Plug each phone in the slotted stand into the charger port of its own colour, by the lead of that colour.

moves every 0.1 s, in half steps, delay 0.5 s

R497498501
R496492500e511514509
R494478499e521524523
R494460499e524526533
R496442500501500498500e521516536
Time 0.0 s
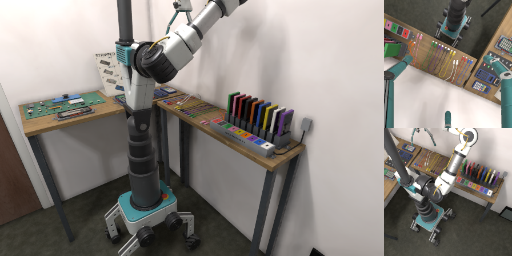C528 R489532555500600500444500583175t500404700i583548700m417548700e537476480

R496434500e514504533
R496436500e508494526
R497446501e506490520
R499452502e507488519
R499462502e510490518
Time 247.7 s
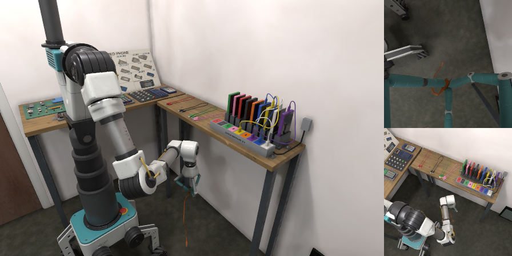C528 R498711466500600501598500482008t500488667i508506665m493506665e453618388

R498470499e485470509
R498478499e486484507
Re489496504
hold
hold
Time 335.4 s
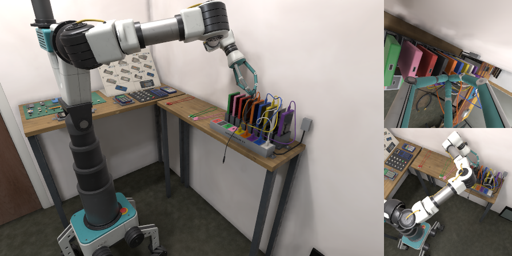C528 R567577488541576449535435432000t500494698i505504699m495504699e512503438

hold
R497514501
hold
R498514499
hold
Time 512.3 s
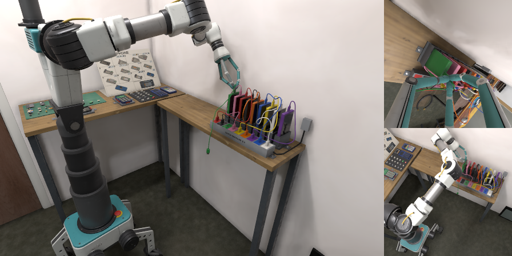C528 R551578510537582456552443437000t500497697i506504699m498505700e498499454

hold
R496496500
hold
hold
R496496500
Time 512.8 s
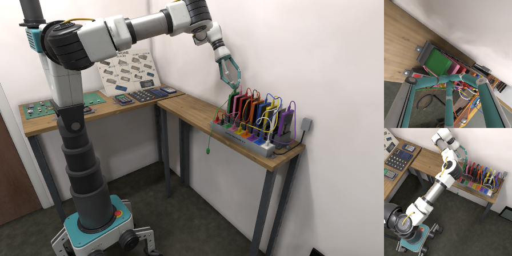C528 R552578509537582457553443437000t500496697i506503700m498505700e499498454

R495496502
hold
R496496500
hold
hold
hold
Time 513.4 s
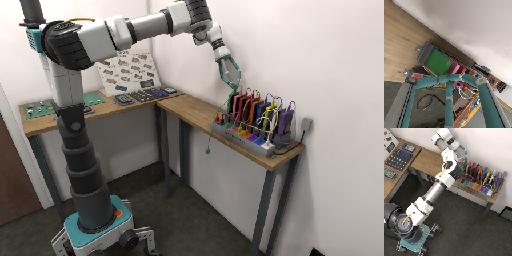C528 R551578509537582457553443437000t500496697i506503700m498505700e499498454

Rt500506498i485492493m513489493
Rt500497500i497498497m500496497
Rt500489502i506504499m490503499
Rt500488503i509506500m488505500
Rt500489502i509507501m489506500
Rt500496501i504503501m495503501
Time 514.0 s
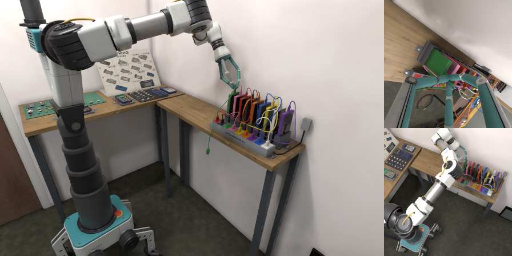C528 R551578509537582457553443437000t500496697i506503700m498504700e499498454

Rt500499500i501500500m499500500
Rt500501500
hold
hold
Rt500501500
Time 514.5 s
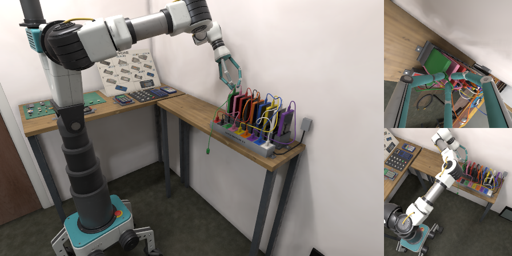C528 R551577509537582456553443437022t500482700i515509699m486509699e499498454

R489482504t500496500i503502500m496503500
R477456512
R462434511502494505500i503502500
R449426501508482512500e504452458
R442434482515466525500
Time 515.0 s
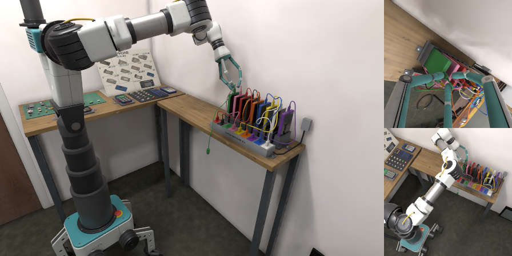C528 R551577509537582456553443437021t500483700i515508699m486508699e499498454

R440446464522454534500
R439460450525444542500
R442470445526440545500
R442480443524436544500
R441490442519434540500e513520365
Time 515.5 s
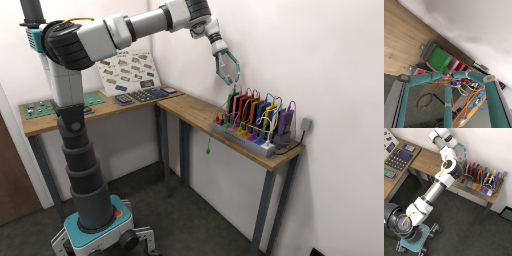C528 R545568511536584460559446439029t500479700i518510699m482511699e499491448

R437504441514430533500e507524382
R433520439506426525500
R432532438501422518500
R432544436498420514500
R434548437499420513500
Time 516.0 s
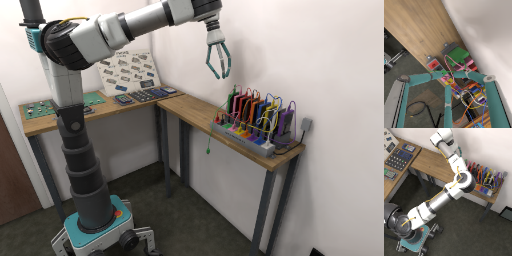C528 R533562502520597488590477464030t500479700i518511699m482511699e504490417

R436552438499420513500
R441564440499422508500e492540430
R445580446500424500500e490544434
R453606454503428488500e489556431
R460632467509434476500e489572431
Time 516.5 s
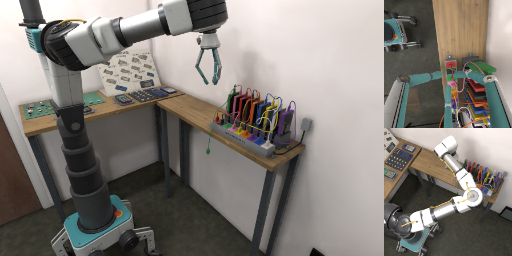C528 R519568490508600499598493517030t500479700i518511699m482511699e504497398

R468652474513440466500
R472662480517442464500
R474650486517448464500e483580446
R476626489517456468500
R482588492513468477500
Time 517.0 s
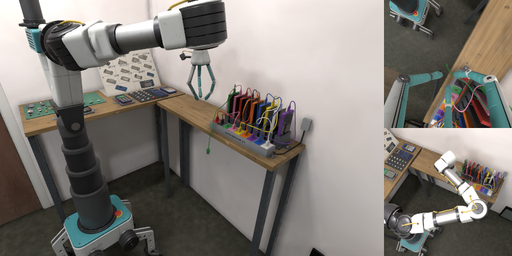C528 R508585479507600503575493566030t500479700i518511699m482511699e503507384

R488548497
hold
R497504501
hold
hold
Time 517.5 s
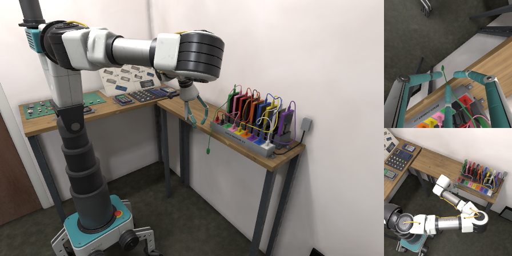C528 R505616476527594519542471586030t500479700i518511699m482511699e500523376

R504506500493478490500
R510516498485454480500e496516494
R512524497479436473500
R513526495478430472500
R516526494476430471500e493522490
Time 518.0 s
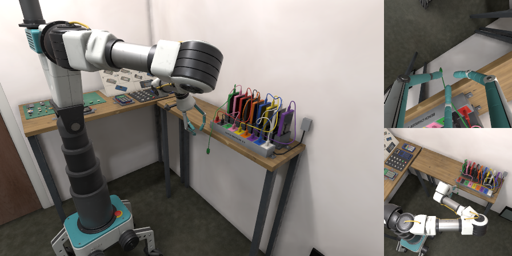C528 R504620476529593523536467588030t500479700i518511699m482511699e500524375

R516528494476430471500
R516528494476430471500
R516526494476430471500e490522484
R516526494477430470500e489520482
R514526493477430470500e488518479
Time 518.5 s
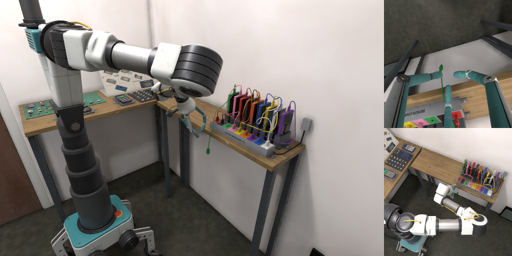C528 R507624476534591523498476597030t500479700i518511699m482511699e500527375

R514526493476430471500e487516476
R516526494476430471500e488512479
R516528494478430472500e486510474
R517526492478432472500e485510475
R511518494485452480500
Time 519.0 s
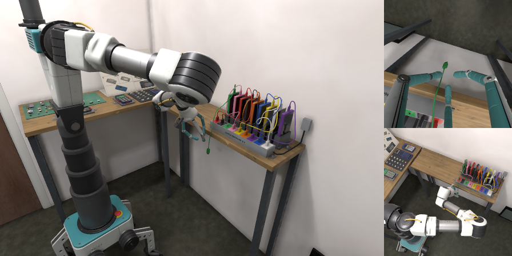C528 R511630475540588526448498586030t500479700i518511699m482511699e498532373

R503508497492474490500
hold
hold
hold
hold
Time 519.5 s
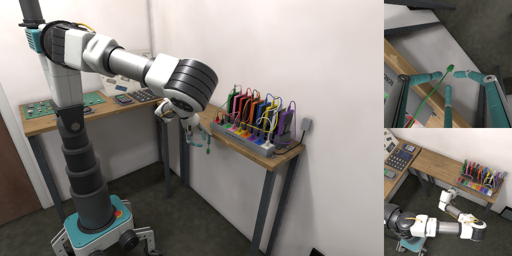C528 R515636474543584532416523549030t500479700i518511699m482511699e496534370

hold
hold
R499498502
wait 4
R504512506
R510526511499500497500
R513534515
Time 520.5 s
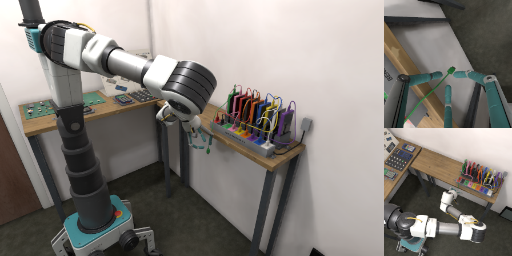C528 R516637474542584534413527543030t500479700i518511699m482511699e496534369

R513532515
R512528512
R511524509
R507514508
hold
hold
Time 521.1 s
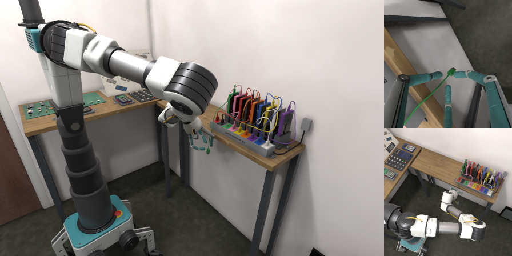C528 R518641475543584533414527542030t500479700i518511699m482511699e497537373

hold
Rt500503500i498499500m502498500
Rt500506500i496498500m504497500
hold
Rt500506500i496498500m504498500
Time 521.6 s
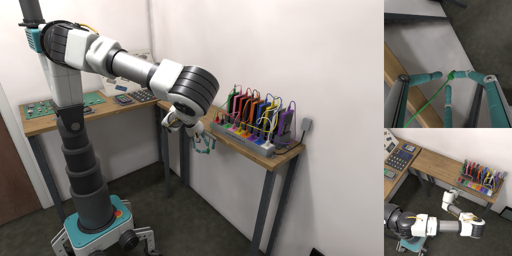C528 R520645477543584533414528542030t500479700i518511699m482511699e498538375

Rt500506500i496498500m504498500
Rt500506500i496498500m504498500
Rt500506500i496498500m504498500
Rt500506500i496498500m504498500
Rt500506500i496498500m504498500
Rt500506500i496498500m504498500
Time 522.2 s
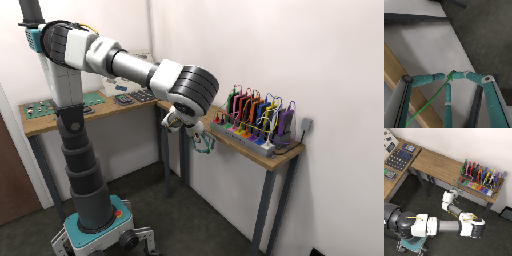C528 R520645477543584533414528542017t500487700i514508699m487508699e498538375

Rt500506499i496497500m504497500
Rt500506499i496497500m505496500
Ri496497500m505495499
Ri495497500m501498499
Ri494496499
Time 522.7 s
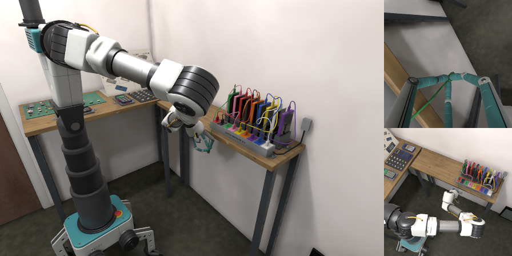C528 R520645477543584533414528542003t500495700i508505699m492506700e498538375

Ri493496499
Rt500509496i492495496m508494497
Rt500514494i486491493m514490494
Ri486491492m515489493
hold
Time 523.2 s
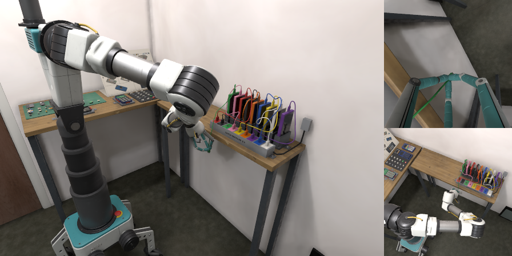C528 R520645477543584533414528542001t500496701i506504701m492506701e498538375

Rm514490494
Rt500514495
hold
hold
R485474489499500502500
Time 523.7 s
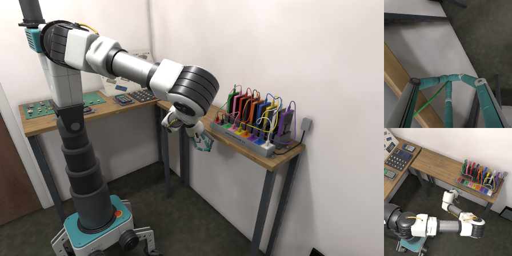C528 R520645477543584533414528542000t500497701i505504701m493506700e498538375

R472448480496500505500
R465422475494502508500
R467406476495506511500
R478390486498514514500
R488374492501524518500
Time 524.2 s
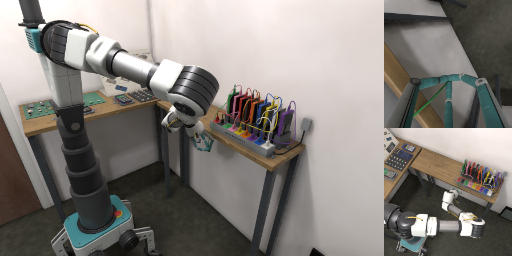C528 R520644477543584533414527542000t500497701i505504700m493507700e498538375

R496362500502530519500e491446472
R499358502503532521500
R506360505503532521500t500515494i484490493m515489493
R517368506502536521500
R536394512499550517500
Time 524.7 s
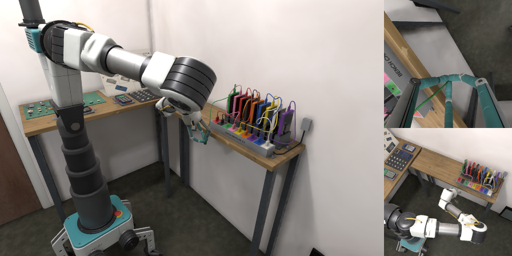C528 R514625472538588529415521548000t500497701i505504700m493507700e495530367

R554424520495566511500
R570450525493572506500
R572466526494568504500t500513495i485491494m514489494e539476584
R552478517495548502500e524482557
Re513486530
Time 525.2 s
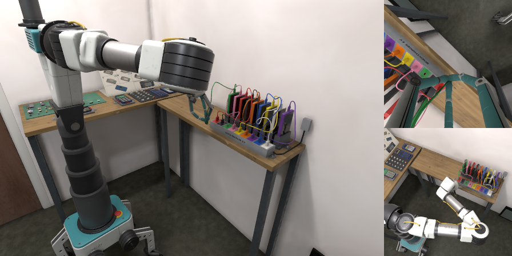C528 R517598472532592522428508569000t500497701i505504700m493507700e495520366

R506496501498510499500
hold
R497496501501500498500
hold
hold
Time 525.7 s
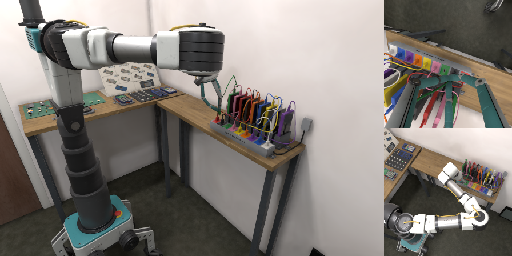C528 R529592475533594505461509592000t500497701i505504701m493506700e502516381

hold
R499498502500504500500
R507502503497526507500
R515506507495550515500
R522510510493570521500
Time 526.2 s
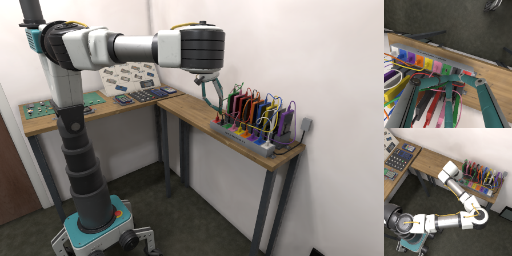C528 R530591475534594505462509592000t500497701i505504701m493507700e502515381

R524512511492578523500
R524510509490580522500
R523510506490580522500e514496566
R525510507490580522500e511496567
R526510505493580521500
R526510505493580521500
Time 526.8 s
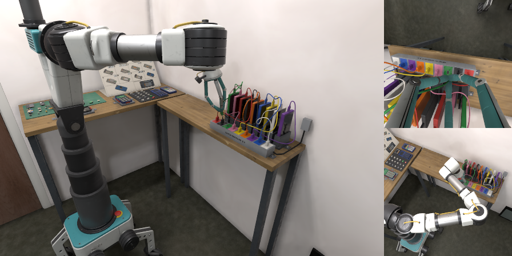C528 R532593476526596493488510599000t500497701i505504701m493507700e506515391

R524514504493576521500
R525522507495558515500
R522528510496536509500
R514522508498518504500
hold
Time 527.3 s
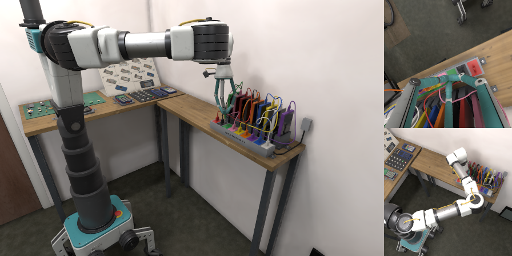C528 R537596476501598479542519589000t500497701i505504701m493507700e508514405

R499502502
hold
hold
hold
R498498499497516501500
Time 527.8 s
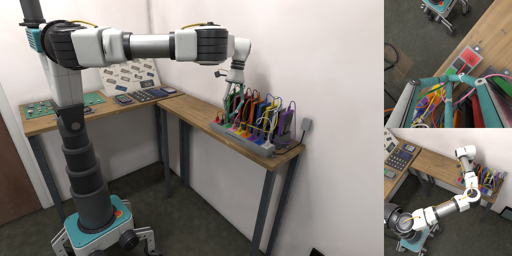C528 R540601478484596478567527569000t500497701i505504701m493507700e509517412

R500500500495534502500
R500500500492548503500e501502518
R500500500492550503500
R499498502495538502500
R497496501
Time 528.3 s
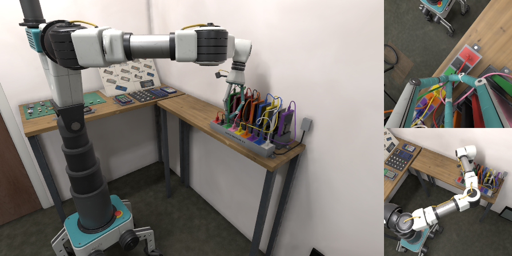C528 R541601478484596478568527568000t500497701i505504701m493507700e509517412

hold
hold
hold
R498504495511500496500i486491493
R496510489518500495500
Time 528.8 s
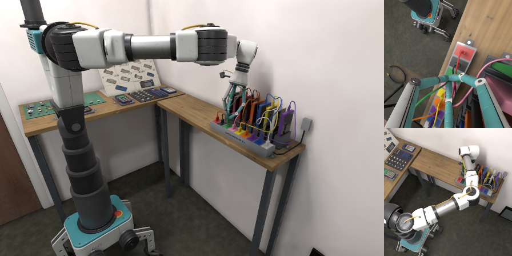C528 R541602478476595480584531544000t500497701i505504701m493507700e509518415

R497512488518500495500
R497510492
R497506503
R495504506
R496502505
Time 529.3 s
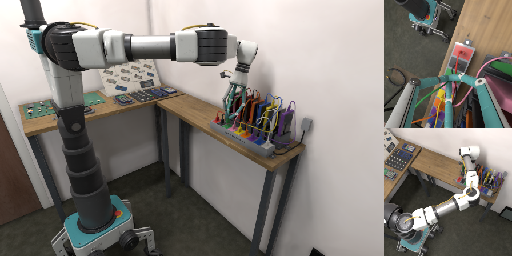C528 R541603478477596484585528545000t500497701i505504701m493506700e509518411

R497502501t500515494i484490493m516489493
Rt500517493i482489491m518487492
R497502501t500519492i479487490m521486490
Rt500521491i477486488m523484489
Rt500523490i474485486m526483487
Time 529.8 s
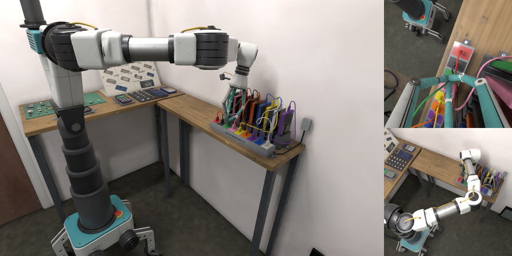C528 R541605477478597489585524546000t500497701i505504700m493506700e509519407

Rt500524488i472483484m528482485
hold
Rt500524489
Ri472484485
R496496498
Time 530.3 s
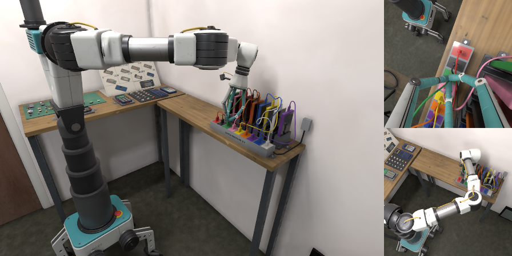C528 R541605478478597489585524546000t500498701i505503700m493506700e509519408

R496492498
R498486499t500522490i473485486m525483487
R497484501t500516493i481490491m518488492
R497486501t500513496i485492494m513490495
Rt500513495
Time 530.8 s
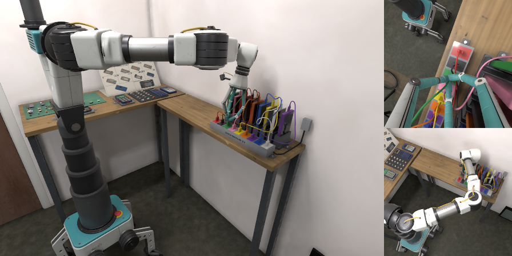C528 R541605478478597489585524546000t500498700i505502700m494506699e509519408

hold
hold
hold
hold
R496496500501502498500
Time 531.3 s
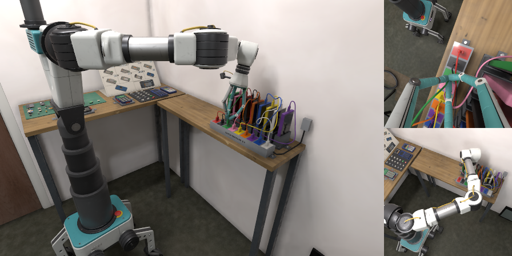C528 R541603478478597489585524546000t500497701i506503701m493506700e509518408

R494498499502512495500
R491500496505524489500
R491502496506532487500e493494457
R491502496506532487500
R492504499504522491500
R493508501
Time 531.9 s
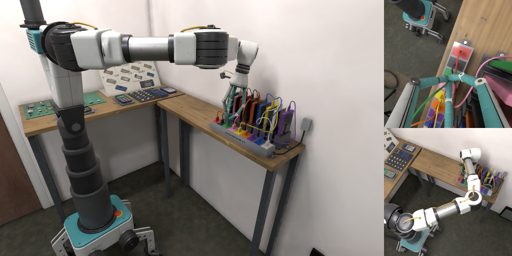C528 R541603478479597489586524545000t500497701i505503701m493506700e509518407

R495506502501504498500
R496504505
R498502504
R499504502t500515494i484491492m515489493
Rt500517493i481489491m517488492
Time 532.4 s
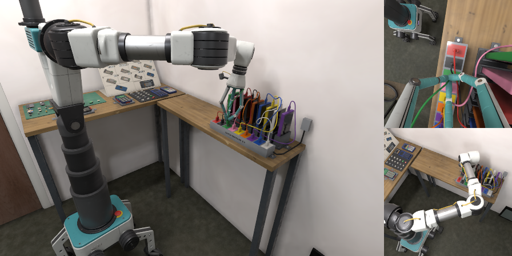C528 R540604477485599496594516529000t500497701i505503701m493506700e508518400

Rt500519492i479488489m520486490
Rt500521491i476486488m522485489
Rt500523490i474485486m525483487
Rt500525489i471484485m527482486
hold
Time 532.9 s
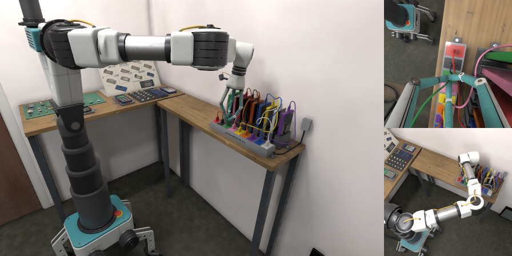C528 R540605478485599496595515529000t500497701i505503701m493506700e508518400

hold
hold
hold
hold
hold
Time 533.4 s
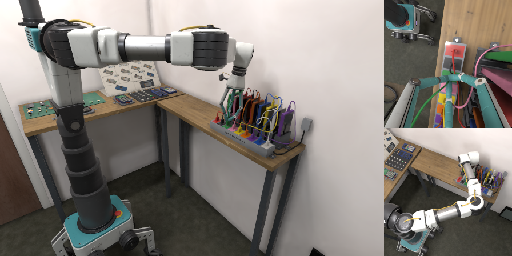C528 R540605478485599496595515529000t500498700i505502700m494506700e508518400

Rt500524489
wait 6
R498500499
hold
R498504499
R498508499
R498512499
R498516499
R498520499
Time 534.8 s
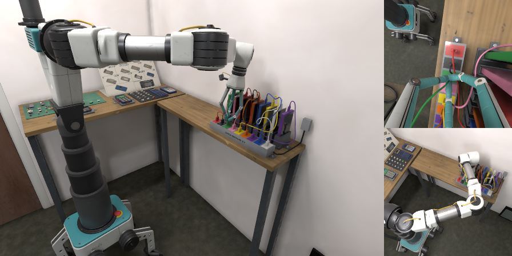C528 R540605478485599496595515529000t500498700i505502700m494506700e508518400

R498524499
R498524499
R498526499
hold
R498520499
